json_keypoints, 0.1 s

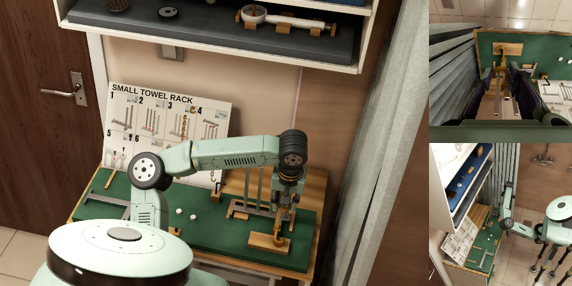R 620 -254 235, 14 0 -99, -1 100 0, 33. Base. Camera -354 -265 1375, 71 15 -69, 22 -97 1
{"arm": {"points": [603.1, -253.7, 353.9, 620.5, -280.3, 235.2, 620.1, -227.5, 235.0]}, "base": [0.0, 0.0, 0.000]}

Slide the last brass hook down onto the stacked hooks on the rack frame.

{"arm": {"points": [603.2, -253.5, 302.2, 620.2, -264.0, 183.4, 620.1, -244.0, 183.3]}, "base": [-0.1, 0.0, 0.000]}
